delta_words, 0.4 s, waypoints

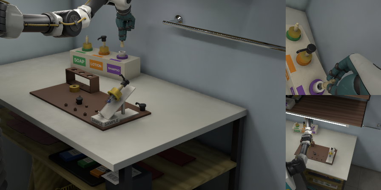R -88 493 2016, 0 100 -1, 8 1 100, 1, tips 14 37 124, 24 55 126, 6 52 125, -10 43 56, -22 42 51. Base. Camera 1469, 0 35 94, 100 0 0

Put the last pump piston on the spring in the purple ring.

R down 8 tipaway 1 tipleft 1 close 1t501515495i498490496m500494497r499500500l501499501 B500500500
